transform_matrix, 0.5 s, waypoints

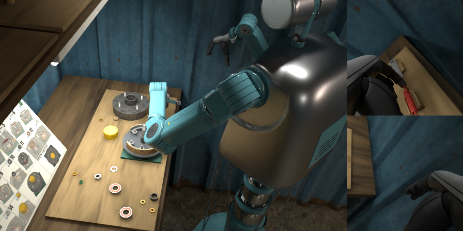R 454 -171 253, 0 0 -100, 100 0 0, 96, tips 15 -12 123, 21 106 124, 4 106 125. L 495 100 34, 0 0 -100, -68 73 0, 43, tips 15 -7 124, 15 -87 125, 6 -43 72. Base. Camera -364 869 962, 56 -54 -63, -65 -76 7
right matrix: 0.000 1.000 0.000 0.454 1.000 0.000 0.000 -0.171 0.000 0.000 -1.000 0.253; gripper: 0.096; thumb: 0.015 -0.012 0.123; index: 0.021 0.106 0.124; middle: 0.004 0.106 0.125
left matrix: -0.733 -0.680 -0.001 0.495 -0.680 0.733 0.000 0.100 0.001 0.001 -1.000 0.034; gripper: 0.043; thumb: 0.015 -0.007 0.124; index: 0.015 -0.087 0.125; middle: 0.006 -0.043 0.072
base: 0.000 0.000 0.000

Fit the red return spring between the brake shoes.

left matrix: -0.733 -0.680 -0.001 0.493 -0.680 0.733 0.000 0.102 0.001 0.001 -1.000 0.053; gripper: 0.028; thumb: 0.015 -0.011 0.124; index: 0.015 -0.084 0.125; middle: 0.006 -0.043 0.069
